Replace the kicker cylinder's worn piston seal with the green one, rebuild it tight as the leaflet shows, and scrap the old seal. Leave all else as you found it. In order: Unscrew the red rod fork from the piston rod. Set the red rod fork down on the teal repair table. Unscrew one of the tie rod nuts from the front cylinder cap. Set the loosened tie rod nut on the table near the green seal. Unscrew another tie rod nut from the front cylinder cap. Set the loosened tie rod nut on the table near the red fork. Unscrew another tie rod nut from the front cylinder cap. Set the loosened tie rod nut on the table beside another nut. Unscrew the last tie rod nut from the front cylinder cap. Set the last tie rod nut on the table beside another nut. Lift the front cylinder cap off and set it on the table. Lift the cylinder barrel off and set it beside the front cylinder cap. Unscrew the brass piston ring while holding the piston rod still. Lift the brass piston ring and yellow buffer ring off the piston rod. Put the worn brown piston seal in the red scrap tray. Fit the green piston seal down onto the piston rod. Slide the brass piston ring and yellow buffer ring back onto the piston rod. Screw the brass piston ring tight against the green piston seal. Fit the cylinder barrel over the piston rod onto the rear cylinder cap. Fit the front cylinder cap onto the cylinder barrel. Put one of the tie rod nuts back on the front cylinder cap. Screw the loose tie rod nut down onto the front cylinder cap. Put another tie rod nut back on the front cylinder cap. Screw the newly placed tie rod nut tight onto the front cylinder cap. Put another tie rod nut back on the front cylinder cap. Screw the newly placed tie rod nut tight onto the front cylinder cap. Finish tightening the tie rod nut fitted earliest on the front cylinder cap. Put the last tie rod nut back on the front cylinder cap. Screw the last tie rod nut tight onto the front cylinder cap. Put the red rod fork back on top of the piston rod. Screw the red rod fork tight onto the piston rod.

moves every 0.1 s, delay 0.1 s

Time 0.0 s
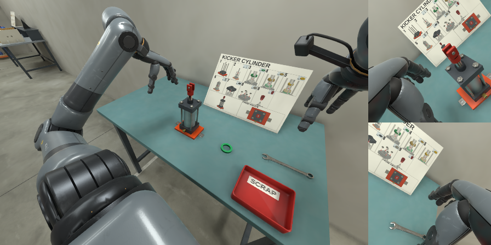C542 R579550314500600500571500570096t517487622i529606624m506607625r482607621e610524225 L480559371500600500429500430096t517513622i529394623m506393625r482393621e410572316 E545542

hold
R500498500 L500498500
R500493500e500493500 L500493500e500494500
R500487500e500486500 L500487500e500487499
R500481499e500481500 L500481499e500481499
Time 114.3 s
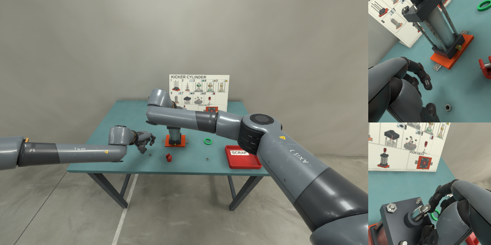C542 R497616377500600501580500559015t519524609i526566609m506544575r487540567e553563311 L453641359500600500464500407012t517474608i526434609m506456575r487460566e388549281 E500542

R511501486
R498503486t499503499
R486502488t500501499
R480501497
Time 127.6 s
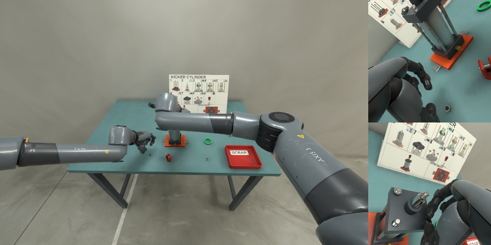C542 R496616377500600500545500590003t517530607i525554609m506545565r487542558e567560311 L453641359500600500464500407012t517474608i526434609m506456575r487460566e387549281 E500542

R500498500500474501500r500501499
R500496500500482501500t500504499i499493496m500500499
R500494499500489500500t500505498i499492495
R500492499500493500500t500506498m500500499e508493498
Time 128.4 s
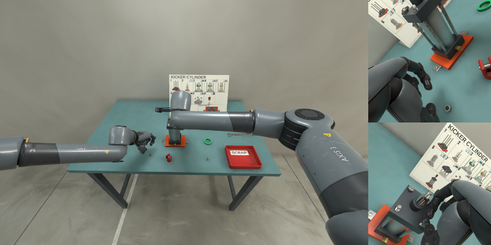C542 R496613377500600500506500600003t516530608i524553609m506545564r486543556e576558309 L453641360500600500464500407012t517474608i526434609m506456575r487460566e387549281 E500542

Rm500500501r500500501
Rm500500502
R500498499r500500502 L501499500
R504493498 L502494505500501500500
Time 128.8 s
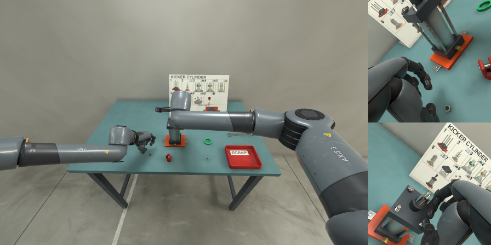C542 R496613377500600500506500600002t517530608i524553609m506545565r486543557e576558309 L453641359500600500464500407012t517474608i526434609m506456575r487460566e388549281 E500542

R509489496 L504489512500502500500
R521494491500499500500 L508482519500503500500e510485512
R532503486500498500500 L510476525500504500500
R539516481500494500500i500496497 L513468532500506500500
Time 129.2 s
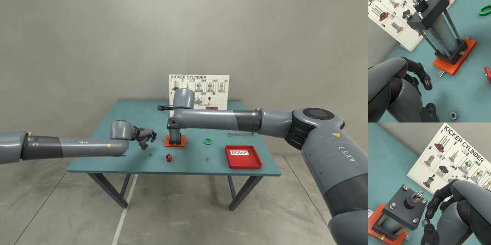C542 R502610374500600501505499600003t517530608i524553609m506545565r487543558e586557306 L456635366500600500461500408012t517474608i526434609m506456575r487460566e392544286 E500542

R539528477500489500500t501504498e543505476 L515464536500507501500
R532541477499484500500t501505498i499494497m500500499r500500499e538508475 L514462540501507501500
R524548479499482500500t501503499i500496498e528513478 L514462540501506500500
R517553482500483500500e520518481 L519464538500506500500
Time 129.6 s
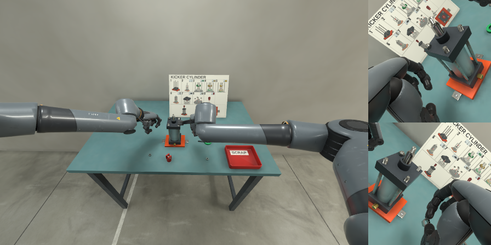C542 R517624365500600500487500599003t517530608i524553609m506545565r486543558e601561296 L461620381500600500452500412012t517474608i526434609m506456575r487460566e402534295 E500542

R512553486500485500500t501504498e512518486 L524468532500506500500
R508548491500490500500t501505498i499495497 L529480518500505501500
R505540495500495500500t501506497i499494496m500500499r500500499 L532491506
R502529497500498501500t501507497 L527498498501501500500
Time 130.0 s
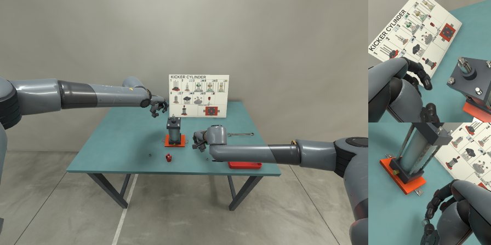C542 R521646359500600500468500595003t517530608i524553609m506545564r486543557e603569291 L473609392500600500445500417012t517474608i526434609m506456575r487460566e413532301 E500542

R501519498500499501500t501504498i500496497 L518502495
R500510499t501503498i500497498 L508503496
Rm500500501r500500501 L502501499500500500500
Rm500500502
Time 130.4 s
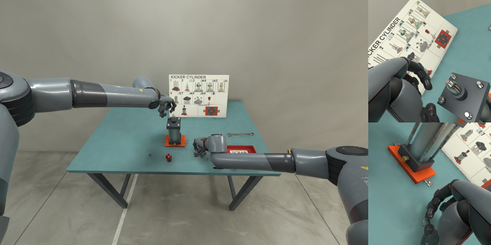C542 R522653359500600500467500594003t517530608i524553609m506545564r486543557e603573291 L479609391500600501445500417012t517474608i526434609m506456575r487460566e415532302 E500542

Rr500500502
hold
hold
L499500499
hold
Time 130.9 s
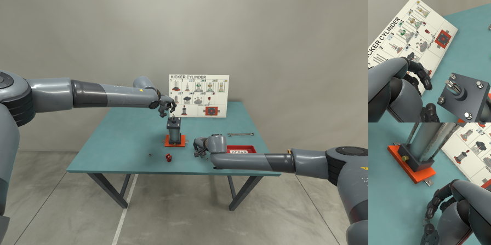C542 R522653359499600500467500594003t517530608i524553609m506545565r487543559e603573291 L480609391500600501444500417012t517474608i526434609m506456575r487460566e415532302 E500542

L499500500
hold
hold
hold
R500506500 L504506497
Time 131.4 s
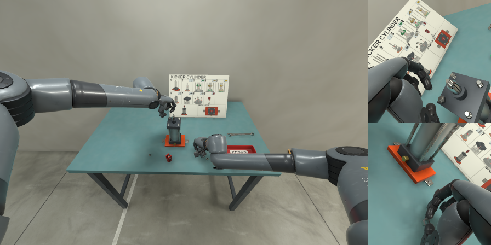C542 R522653359499600500467500594003t517530608i524553609m506545566r487543559e603573291 L479609391500600500444500417012t517474608i526434609m506456575r487460566e415532302 E500542

R500511500 L508512494
R500511500 L510515493
R500508500 L509514495
L505511497
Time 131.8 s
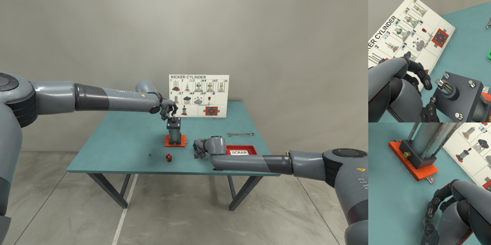C542 R522657359499600500467500594003t517530608i524553609m506545566r487543559e602575291 L482614389500600500445500417012t517474608i526434609m506456575r487460566e416534303 E500542

L501507498
R500502500t501503499i500495498
Rt501504498i499494497m500500499r500500499
Rt501505498
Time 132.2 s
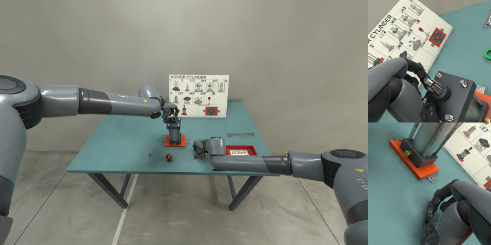C541 R522657359499600500467499594003t517530607i525553609m506545565r487543559e602576291 L483617388500600501445500417012t517474608i526434609m506456575r487460566e416535304 E500542

Rt501506498i499493496m500500498r500500498 L500501501
Rt501505498i499495497m500500499r500500499 L499501501
R500501500t501502499i500498499m500500501r500500501 L495499504
R500500500t500499500i500501500m500500501r500500501 L492498508e502497500
R500499500t500498500 L494498513
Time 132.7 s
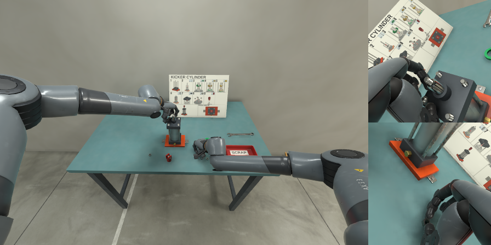C542 R522657359499600500467500594003t517530607i525553609m506545565r486543558e602575291 L482616389500600501445500417012t517474608i526434609m506456575r487460566e416535304 E500542

R500497500t500497500i500503500 L500499515
R501492500t500496500i501508500m500499503r500499502 L504500508
R501486500t500494500i501512500m500500505r500499505 L506500498500500500500
R500477499t500497500m500500506r500499505e505483502 L509499493
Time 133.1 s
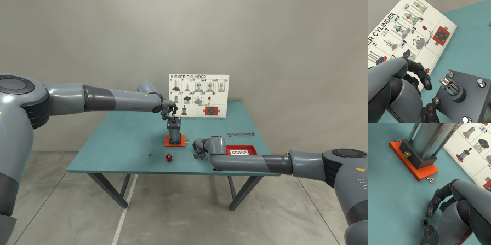C542 R522655359499600500467500594009t517526607i525559609m506544566r487542559e603573290 L481616393500600500445500417013t516474608i526434609m506456575r487460566e418536305 E500542

R500470499t500501500m500500506r500499505 L511499492t502499500
R501472500i500501500m500499505r500499504 L514500494t503499500
R501478500r500499503 L513500495t504498499
R501489500 L505501491
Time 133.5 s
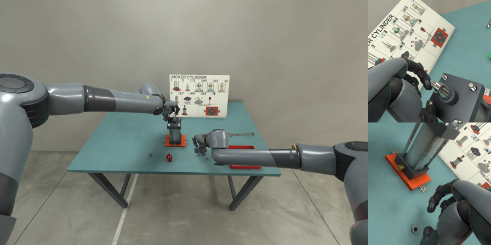C541 R522643359499600501467499594013t517526607i526566609m506544574r487541565e606567292 L485616391500600500445500417014t516476609i526434609m506456575r487460566e420535306 E500542

Rr500500501 L494501488
L486501488t499500500
L485499492e490495494
R498499500 L487499498
